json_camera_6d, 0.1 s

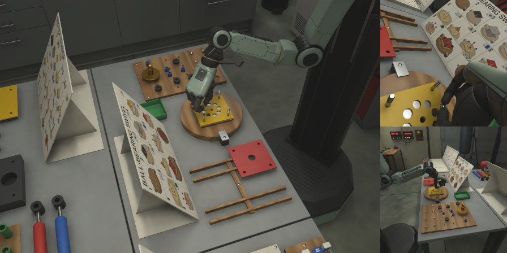R 47 -73 1417, 3 65 76, -60 62 -51, 2, tips 22 40 128, 25 69 131, 8 54 75, -13 51 68. Base. Camera 1071, -2 -66 -75
{"arm": {"position": [0.047, -0.073, 1.417], "rotation": [0.799, 0.442, -0.407, -0.600, 0.616, -0.510], "gripper": 0.002, "thumb": [0.022, 0.040, 0.128], "index": [0.025, 0.069, 0.131], "middle": [0.008, 0.054, 0.075], "ring": [-0.013, 0.051, 0.068]}, "base": [0.000, 0.000, 0.000]}

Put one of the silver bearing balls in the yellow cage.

{"arm": {"position": [0.048, -0.058, 1.432], "rotation": [0.800, 0.441, -0.408, -0.600, 0.610, -0.518], "gripper": 0.000, "thumb": [0.023, 0.046, 0.126], "index": [0.026, 0.063, 0.128], "middle": [0.008, 0.054, 0.075], "ring": [-0.013, 0.050, 0.068]}, "base": [0.000, 0.000, 0.000]}
